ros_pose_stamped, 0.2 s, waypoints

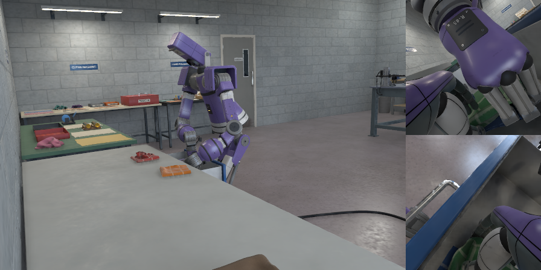R 241 120 665, 2 -47 -88, -4 88 -47, 28, tips 15 25 124, 21 68 125, 4 69 125, -13 69 121. L 325 125 664, 3 -47 -88, -4 88 -47, 28, tips 15 -25 124, 21 -69 125, 4 -69 125, -12 -69 122. Base. Camera 1135 1906 1257, -47 -86 -18, -87 48 -5
right_pose: {position: {x: 0.2409, y: 0.1203, z: 0.6646}, orientation: {x: -0.023, y: 0.970, z: -0.244, w: 0.003}}
right_gripper: {position: 0.0284}
right_thumb: {thumb_x: 0.0149, thumb_y: 0.0252, thumb_z: 0.1244}
right_index: {index_x: 0.0209, index_y: 0.0684, index_z: 0.1252}
right_middle: {middle_x: 0.0040, middle_y: 0.0688, middle_z: 0.1250}
right_ring: {ring_x: -0.0126, ring_y: 0.0689, ring_z: 0.1214}
left_pose: {position: {x: 0.3249, y: 0.1248, z: 0.6644}, orientation: {x: -0.024, y: 0.970, z: -0.243, w: 0.008}}
left_gripper: {position: 0.0284}
left_thumb: {thumb_x: 0.0149, thumb_y: -0.0252, thumb_z: 0.1243}
left_index: {index_x: 0.0210, index_y: -0.0687, index_z: 0.1250}
left_middle: {middle_x: 0.0038, middle_y: -0.0686, middle_z: 0.1254}
left_ring: {ring_x: -0.0124, ring_y: -0.0690, ring_z: 0.1218}
base: {forward: 0.0000, left: 0.0000, turn_left: 0.000}

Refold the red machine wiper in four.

right_pose: {position: {x: 0.2409, y: 0.1214, z: 0.6645}, orientation: {x: -0.023, y: 0.971, z: -0.239, w: 0.003}}
right_thumb: {thumb_x: 0.0148, thumb_y: 0.0253, thumb_z: 0.1244}
right_index: {index_x: 0.0211, index_y: 0.0683, index_z: 0.1255}
right_middle: {middle_x: 0.0040, middle_y: 0.0689, middle_z: 0.1250}
right_ring: {ring_x: -0.0126, ring_y: 0.0693, ring_z: 0.1216}
left_pose: {position: {x: 0.3248, y: 0.1270, z: 0.6643}, orientation: {x: -0.025, y: 0.972, z: -0.235, w: 0.004}}
left_thumb: {thumb_x: 0.0148, thumb_y: -0.0253, thumb_z: 0.1243}
left_index: {index_x: 0.0207, index_y: -0.0685, index_z: 0.1249}
left_middle: {middle_x: 0.0038, middle_y: -0.0687, middle_z: 0.1253}
left_ring: {ring_x: -0.0124, ring_y: -0.0691, ring_z: 0.1218}
base: {forward: -0.0001, left: 0.0000, turn_left: 0.000}
